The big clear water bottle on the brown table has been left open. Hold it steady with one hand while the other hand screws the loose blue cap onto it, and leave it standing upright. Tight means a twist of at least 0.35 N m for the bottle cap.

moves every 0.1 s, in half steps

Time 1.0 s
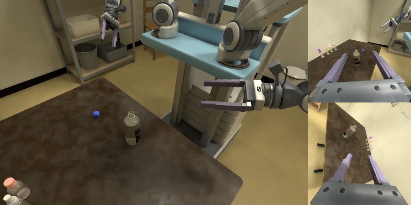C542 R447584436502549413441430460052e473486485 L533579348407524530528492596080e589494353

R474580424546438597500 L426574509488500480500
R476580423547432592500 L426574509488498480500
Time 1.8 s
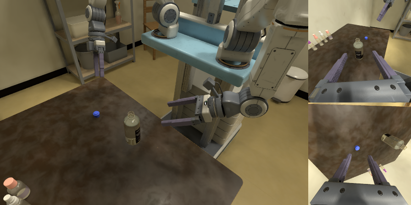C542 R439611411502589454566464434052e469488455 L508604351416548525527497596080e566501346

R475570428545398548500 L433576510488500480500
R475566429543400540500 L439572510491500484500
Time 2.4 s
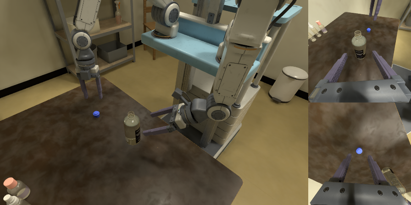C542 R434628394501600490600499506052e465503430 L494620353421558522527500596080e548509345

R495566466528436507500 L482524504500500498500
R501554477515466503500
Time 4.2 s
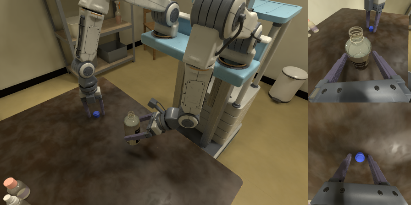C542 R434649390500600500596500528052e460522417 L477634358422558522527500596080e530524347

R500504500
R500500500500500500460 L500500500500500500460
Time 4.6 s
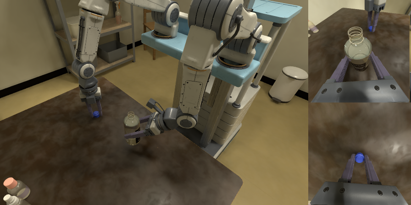C542 R434649390500600500596500528027e460522417 L476635358422558522527500596060e529524348

L500500500500500500490
R500500500 L500500500500500500490
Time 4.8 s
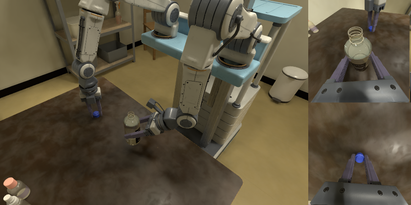C542 R434649390500600500596500528027e460523417 L476635358422558522527500596060e529524348

L500500500500500500490
hold
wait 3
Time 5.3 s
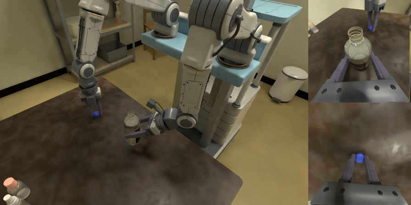C542 R434649390500600500596500528027e460523417 L476635358422558522527500596060e529524348

R504474497500494500500
R509448492500482500500
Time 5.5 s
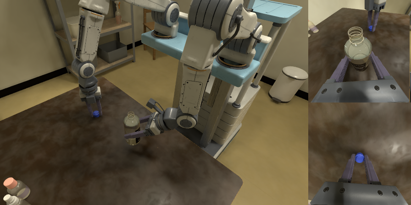C542 R434647390500600500596500529027e460522417 L476635358422558522527500596060e529524348

R521412483500456500500
R534388475502432500500
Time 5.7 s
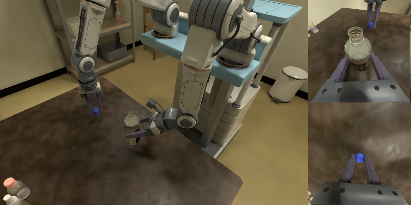C542 R436640388500600499591501541027e463517418 L476635358422558522527500596060e529524348

R549378461502414500500
R563378450502406500500
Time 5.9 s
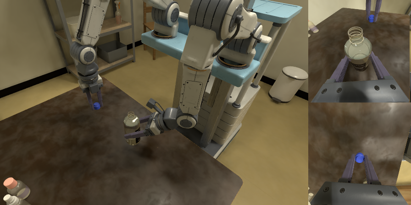C542 R440629385499600500578501563027e468510420 L476635358422558522527500596060e529524348

R576386442500402498500
R583392436500402498500
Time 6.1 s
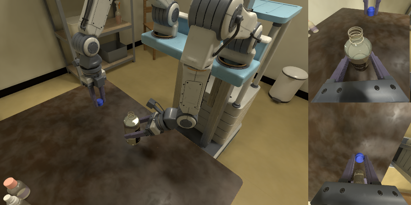C542 R447620380500600500557500582027e474504420 L476635358422558522527500596060e529524348

R586396433500402498500
R588400431500402500500
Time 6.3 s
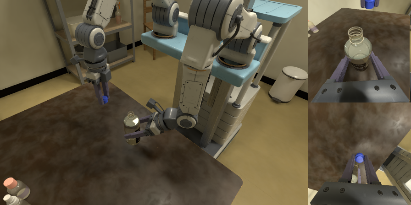C542 R454611374500600500531500595027e481499421 L476635358422558522527500596060e529524348

R593412428500402500500
R600428422500402500500
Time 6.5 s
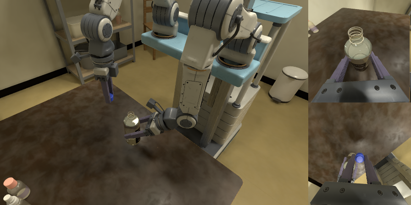C542 R462604368499600500503500600027e486496421 L476635358422558522527500596060e529524348

R608458417502404498500
R606486421500408498500
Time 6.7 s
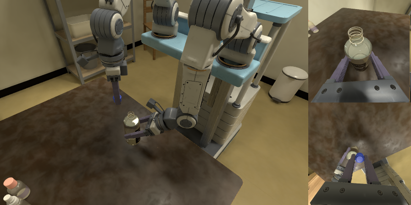C542 R471600361500600500475500597027e491496419 L476635358422558522527500596060e529524348

R583522448500420498500
R553544479500430500500
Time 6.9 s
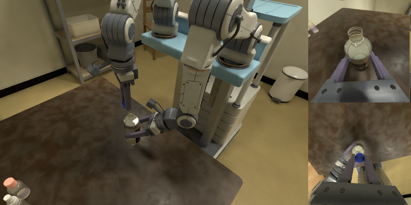C542 R478602357500600500453500588027e495498416 L476635358422558522527500596060e529524348

R524540499500424500500
R509524504500412500500
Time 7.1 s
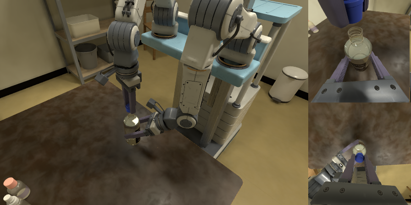C542 R480606357500600501435499576027e496499414 L476635358422558522527500596060e529524348

R502508502498412498500
R502500500498422498500
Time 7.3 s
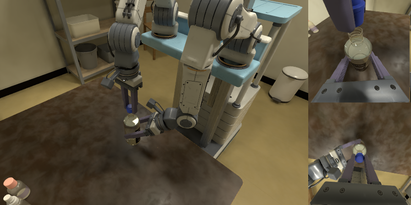C542 R480606357500600500418500557027e496499414 L476635358422558522527500596060e529524348

R500500500500450500500
R500498500500474500500
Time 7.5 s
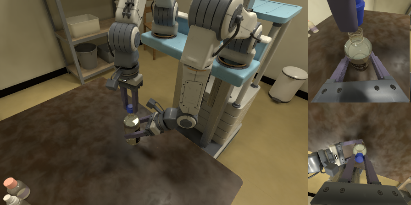C542 R480606357500600500410500544027e496499414 L476635358422558522527500596060e529524348

R500500500
hold
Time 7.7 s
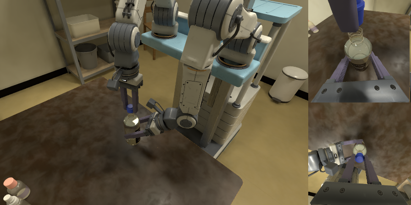C542 R480606357500600500409500542027e496499414 L476635358422558522527500596060e529524348

hold
R500508500
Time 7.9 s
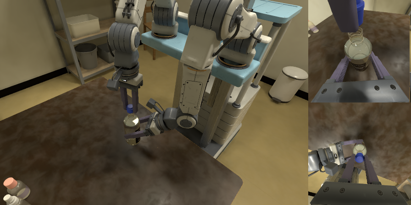C542 R480606357500600500409500542027e496499414 L476635358422558522527500596060e529524348

R500516502
R500520502
